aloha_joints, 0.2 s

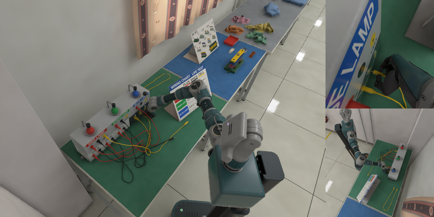R joints 72 79 -107 77 -105 44 -30, 480 -577 31, 63 19 -75, -49 -66 -57, 1, tips 18 35 106, 19 56 107, 7 46 62, -10 43 56, -22 42 51. Torso joints 747. Base. Camera 332 378 1249, 1 -65 -76, -100 -6 5
[1.254, 1.387, -1.866, 1.347, -1.829, 0.764, -0.530, 0.01, 0.018, 0.035, 0.106, 0.019, 0.056, 0.107, 0.007, 0.046, 0.062, -0.010, 0.043, 0.056, -0.022, 0.042, 0.051, 0.747, 0.000, 0.000, 0.000]

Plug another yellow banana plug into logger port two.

[1.254, 1.381, -1.863, 1.333, -1.819, 0.765, -0.542, 0.01, 0.021, 0.048, 0.099, 0.021, 0.045, 0.100, 0.007, 0.045, 0.063, -0.010, 0.044, 0.056, -0.021, 0.041, 0.051, 0.747, 0.000, 0.000, 0.000]
